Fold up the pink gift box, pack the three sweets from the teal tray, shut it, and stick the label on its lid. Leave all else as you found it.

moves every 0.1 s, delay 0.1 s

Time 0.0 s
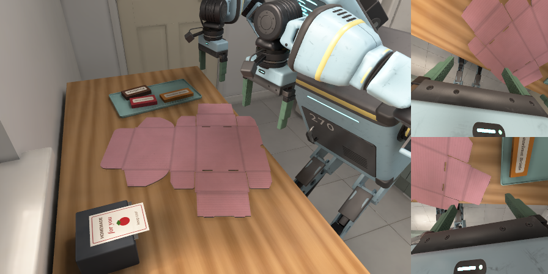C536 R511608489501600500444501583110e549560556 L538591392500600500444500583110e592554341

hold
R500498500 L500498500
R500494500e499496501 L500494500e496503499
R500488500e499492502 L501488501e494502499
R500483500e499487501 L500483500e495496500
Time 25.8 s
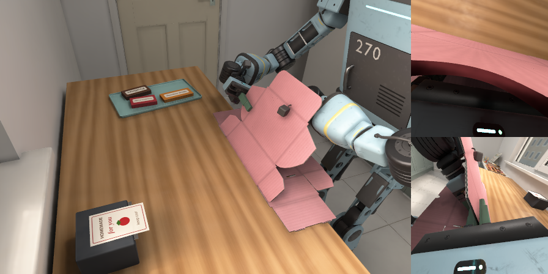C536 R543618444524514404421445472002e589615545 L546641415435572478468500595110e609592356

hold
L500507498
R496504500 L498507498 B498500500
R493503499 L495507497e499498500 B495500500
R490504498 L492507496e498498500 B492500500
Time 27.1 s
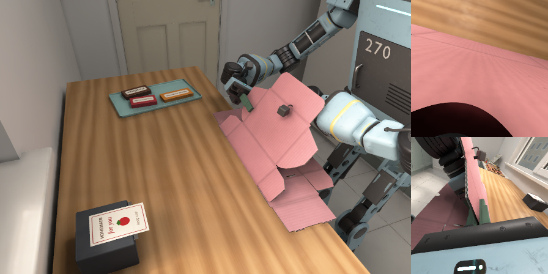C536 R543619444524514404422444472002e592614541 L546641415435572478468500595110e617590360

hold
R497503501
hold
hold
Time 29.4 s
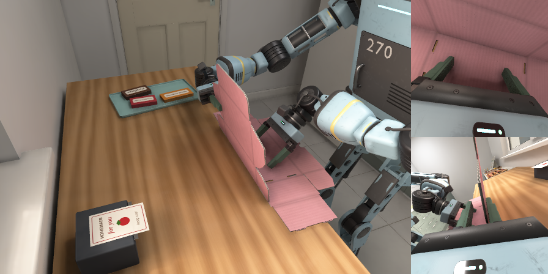C536 R519611436528495404407523472040e574603519 L546641415435572477467500594107e617590361

R484502495500508483515 L500492500502500497460
R482504494501510481500 L498491500510502492500
R480505497503510480506e501500502 L499497500518505485468
R479504517506507483500e496494514 L499502500521506482500
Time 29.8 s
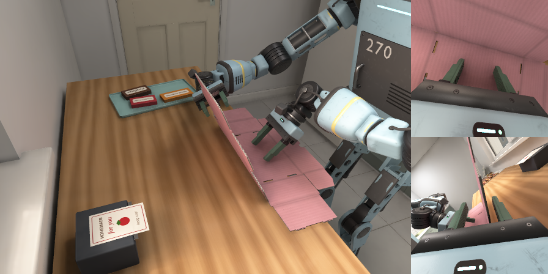C536 R511612434512491401415550485060e575603518 L546639415444583490469491595053e618588356

R478503539509504487493e494489526 L499502501521506482469
R479507548513504485500e494486530 L499501502522506482500
R482512542516504481481e494485526 L499502502522506482469
R488515527517504480500e494486519 L499502501522506483500
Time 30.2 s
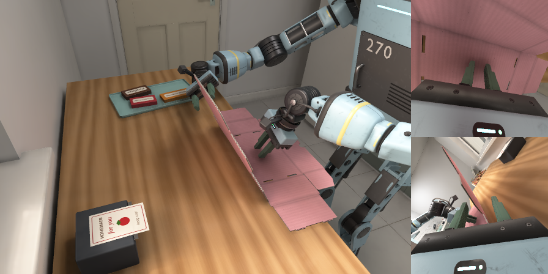C536 R502614452506508400429570502040e572597529 L545639416469592523472468590009e620586352

R494521513518504479484 L500503501521505483500
R497519505519504479500 L500504501513503489500
R498519502519504479483 L501508502
R500521501518505479500 L501509501
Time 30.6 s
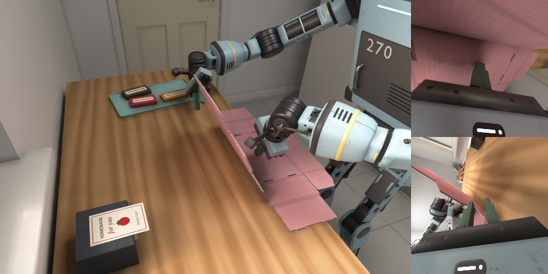C536 R500623455507534406455585528010e568592532 L545641416485589543470454584000e620588354

R501523499518505478490 L500508500
R503527495518504478500 L500508500
R505528491517504480500 L500509500
R503519493511503488500
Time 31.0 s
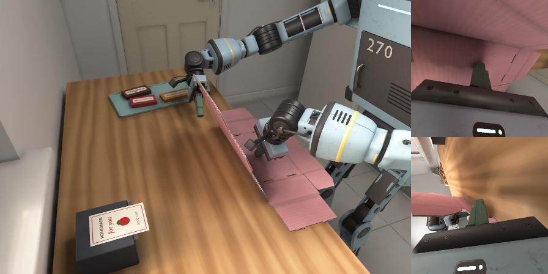C536 R502635453516556419487583555000e564587524 L545642416485589543470454584000e620588354

hold
hold
hold
hold
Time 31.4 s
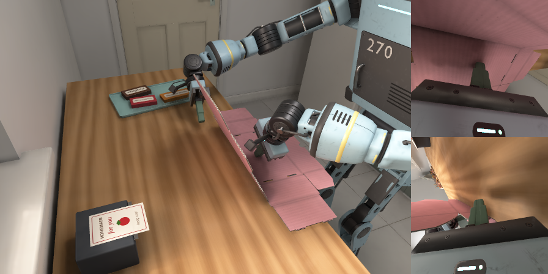C536 R502636453516557420488582556000e564587522 L545642416485589543470454584000e620588354

hold
hold
R498501500
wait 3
R510504492503501500500
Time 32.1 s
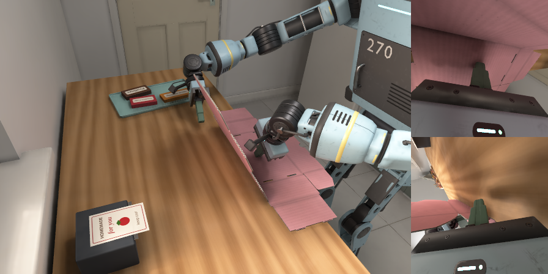C536 R502636452516558420488582557000e564587522 L545642416485589543470454584000e620588354

R522509485505502500500e510512525
R527512484505502501500
R525505491
R522496504499498499500
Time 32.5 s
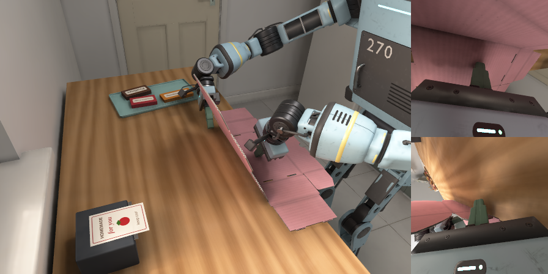C536 R514639448514562423489578561000e568592532 L545642416485589543470454584000e620588354

R522489508496496499500
R525486502495498499500
R526487492496501499500
R523490481498505499500
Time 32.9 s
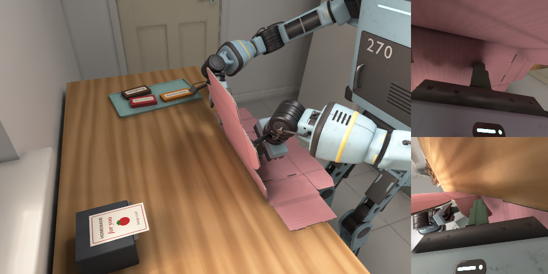C536 R524634448516558420489582557000e573594543 L545642416485589543470454584000e620588354

R517494474500510500500e504500508
R510499473500513500500e501500504
R503502476499514500500e501502499
R498505479499514500500
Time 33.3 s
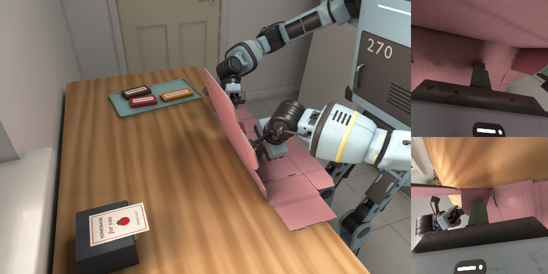C536 R529633437501558418499582558000e574594544 L545642416485589543470454584000e620588354

R495505483499512500500
R495505489500508499500
R496503494500504500500
hold
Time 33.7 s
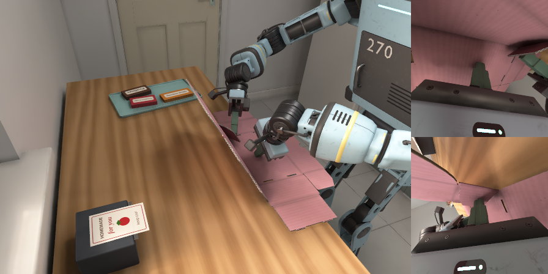C536 R528634432490557419507582557000e574595542 L545642416485589543470454584000e620588354

R500499507500498500500
R504495520501493499500
R513494533503492503500
R525497540507497509500
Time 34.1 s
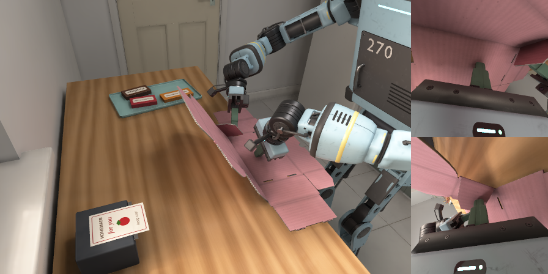C536 R532632442494560420499580560000e575593549 L545642416485589543470454584000e620588354

R530500536511501513500e513479543
R528500522512502515500e508483527
R525501510512502515500
R524501504513502517500
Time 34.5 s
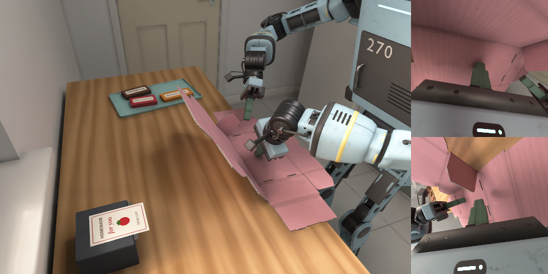C536 R544632451479569431486568572000e580587562 L545642416485589543470454584000e620588354

R522501502515503519500
R524500499516504521500
R527500498517504523500
R532502495518504523500
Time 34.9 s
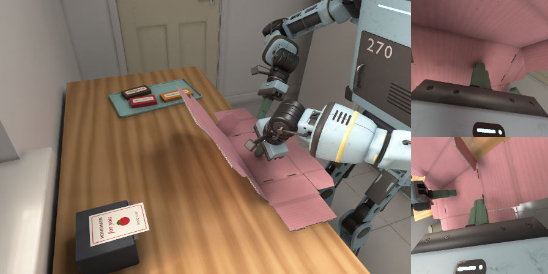C536 R555632452453572449472542586000e582596557 L545642416485589543470454584000e620588354

R541506491517504522500e506537457
R545510490516504521500e512538452
R547516490517504521500e519539449
R541526494514503518500e522532460
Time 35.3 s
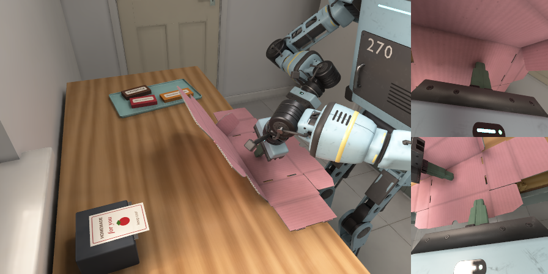C536 R575636448428563470469510594000e588612537 L545642416485589543470454584000e620588354

R529540499508501510500e521521483
R508540501503500504500e513510499
R483524496e499499500
R475506493e491494499
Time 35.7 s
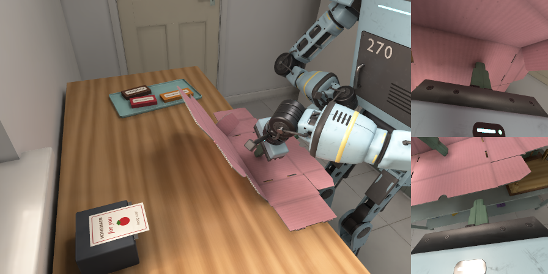C536 R579651447422557475469499595000e593617532 L545642416485589543470454584000e620588354

R487492496e493495499
R499484500500500499500e496497499
R501479501e496497498
R497476499e494497497
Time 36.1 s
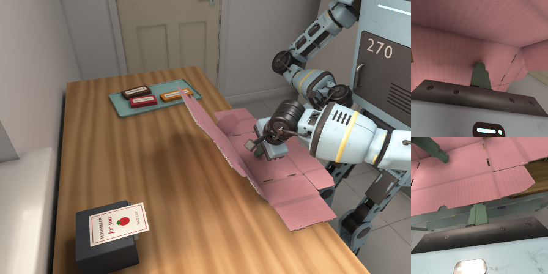C536 R577643446422558475469500595000e590616532 L545642416485589543470454584000e620588354

R492474497e491495495
R487474495e489493494
R481475493e488491494
R477479492500500499500e486490494
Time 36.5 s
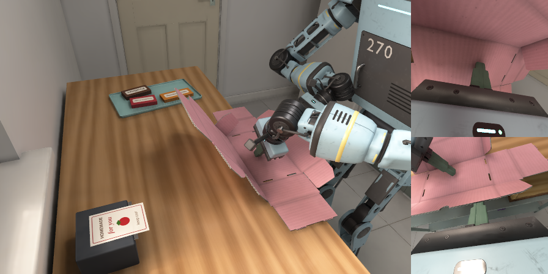C536 R572634445422558475469500595000e586613529 L545642416484589543470454583000e620588354

R473484491501500495500
R471490491502500492500
R470495491503501489500 L503509499
R472502492504501488500e485487492
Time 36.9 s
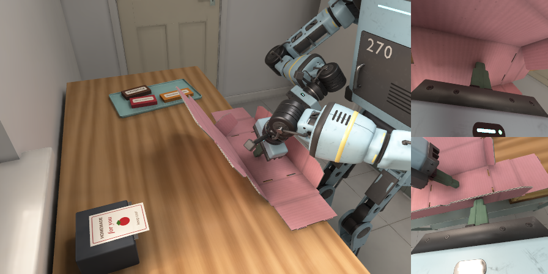C536 R561629441430568477469500595000e581609526 L544642416484589543470454583000e620588354

R474507492504500488500e484485493
R477510493503500489500e489489494
R483512495503500490500
R488510497502500493500
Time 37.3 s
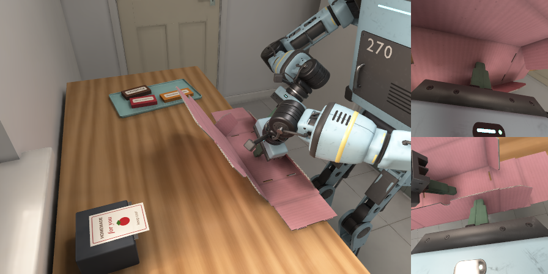C536 R552633438443580482469500595000e576604524 L544642416484589544470453583000e620588354

hold
hold
hold
hold
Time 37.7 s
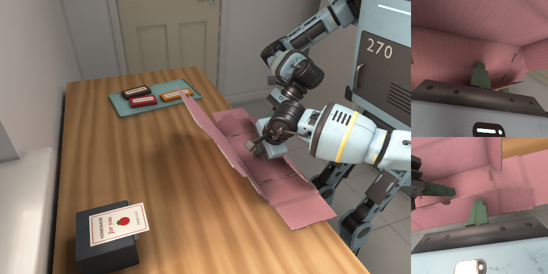C536 R551634438444581482469500595000e576604523 L544642416483589544470453583000e620588354

hold
hold
hold
hold
hold
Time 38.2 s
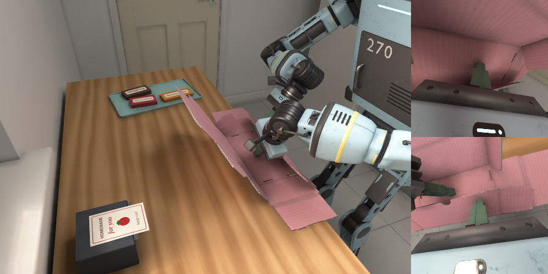C536 R551634438444581482469500595000e576604523 L544642416484589544470453583000e620588354

hold
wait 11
R504495505501499498500
R512488510502498497500
R520488514501499497500
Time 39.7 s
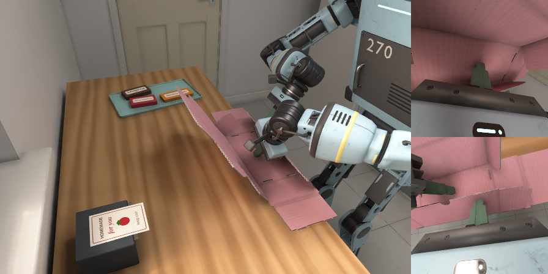C536 R554631440447583482467500595000e575603525 L544642416484588544470453583000e620588354

R526493516501500497500
R528501519e506504512
R525507521499500497500e508504520
R516507522491499489500e512500540
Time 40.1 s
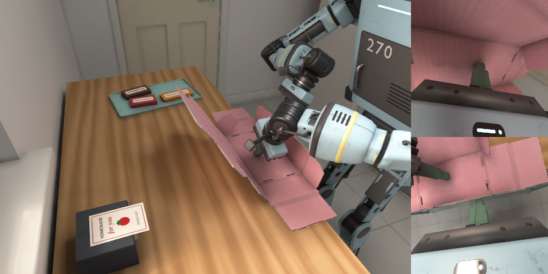C536 R566630448450585482467501594000e578605531 L544642416484588544470453583000e620588354

R506505522482497482500
R500504521478496479500
R498504520477496479500
R495505519477497479500
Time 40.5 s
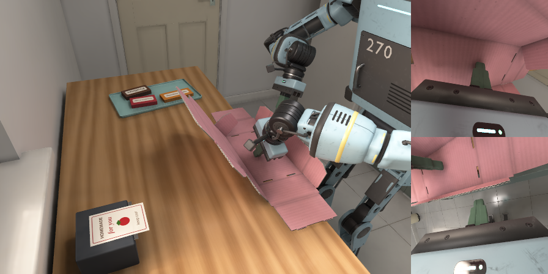C536 R567632458478586454469539587000e587599559 L544642416484589544470454583000e620588354

R493506518477497479500
R490506516478497480500
R489506514480497482500e518494519
R489508506483498485500e518515503
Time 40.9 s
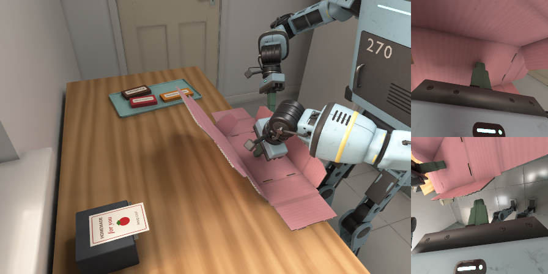C536 R563635466506567426484574565000e595591574 L544642416484589544470454583000e620588354

R491512495486499488500e511524489
R487508492491499492500
R478497495
R475491492500497500500
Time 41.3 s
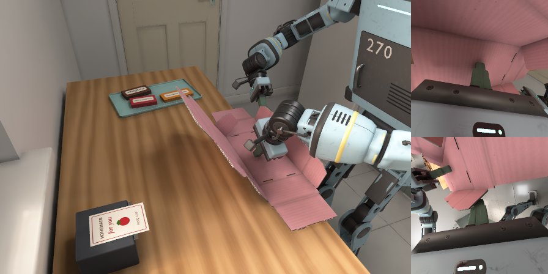C536 R556637463513557419491582556000e596598569 L544642416484589544470454583000e620588354

R475488483500492500500
R481489474500489500500
R491492469501489500500
R500496470501489500500
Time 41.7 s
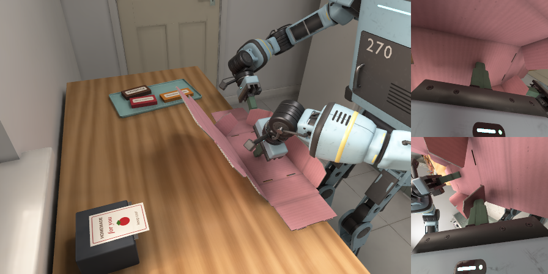C536 R549632453525557422483582555000e585601555 L544642416484589544470454583000e620588354

R506499474500489500500
R511502480500490500500
R513504485500491500500
R512504489500493500500
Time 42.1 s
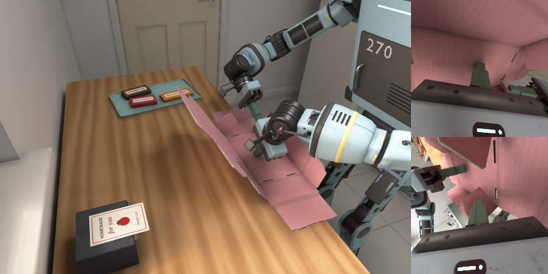C536 R553633444537558427474582552000e581603545 L544642416484589544470454583000e620588354

R509504493500496500500
R506503497500498500500
hold
R493499506500503500500
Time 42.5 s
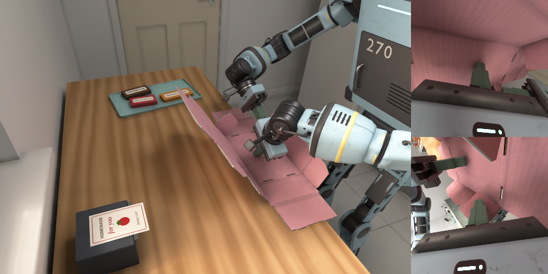C536 R556633442540558429472582550000e581603543 L544642416484589544471453583000e620588354

R482495515500508500500
R474496529502510504500
R470500543505509511500
R479504544508509518500
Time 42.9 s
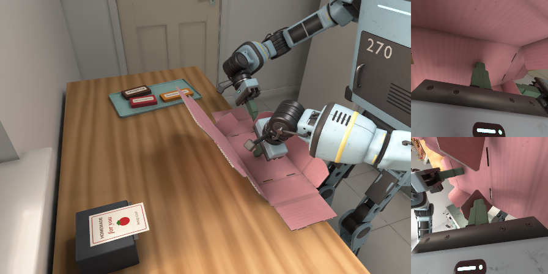C536 R546632455525563426472578557000e583599553 L544642416484589544471453583000e620588354

R494505535510511523500
R506504526511511525500
R514503521511510524500
R517503517510510522500
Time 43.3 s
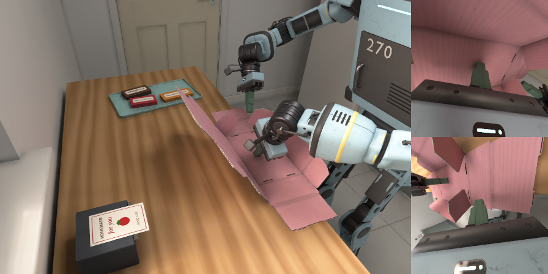C536 R547634468489576437459554573000e591592570 L544642416484589544471454583000e620588354

R515504511509510521500
R512505507509509521500
R510509503509509521500e525530493
R508514499509510520500e530540483
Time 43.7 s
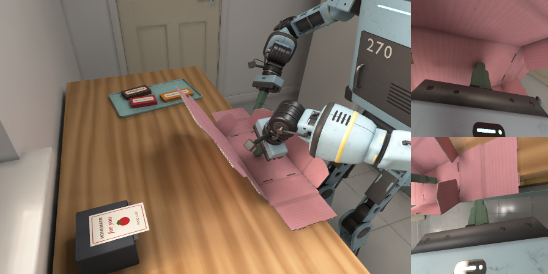C536 R554637471456575451456530585000e601598572 L544642416484589544471454583000e620588354

R507519497509511521500e531541478
R501526497509510522500
R496534497510510522500
R496526497508508516500
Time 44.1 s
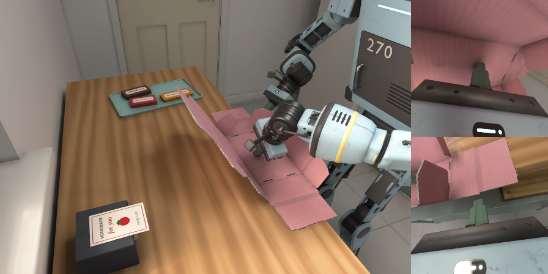C536 R555648470427561469465505593000e614614562 L544642416484589544471454583000e620588354

hold
R498503500501501502500
hold
hold
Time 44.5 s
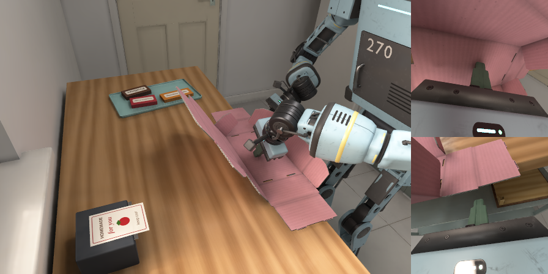C536 R554651470422557473468500595000e617617559 L544642416484589544471454584000e620588354

hold
hold
R500500500
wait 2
R497500499
R480500493
R465499487e477502484
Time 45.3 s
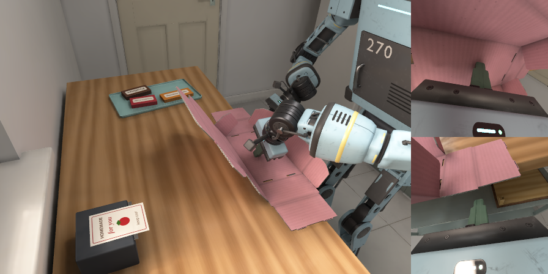C536 R551651469422557473468500595000e616618557 L544642416484589544471454584000e620588354

R473493492
R490486501
R497480505
R498477503
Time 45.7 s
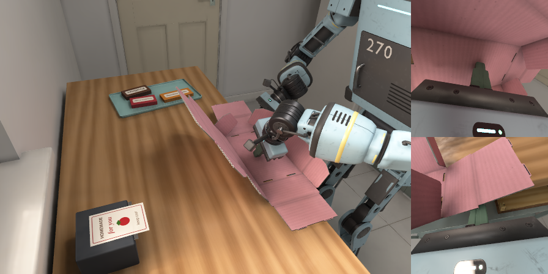C536 R544645468423557473468500595000e610617556 L544642416484589543470454583000e620588354

R500474498
R501472493
R503471487e488502487
R505473482
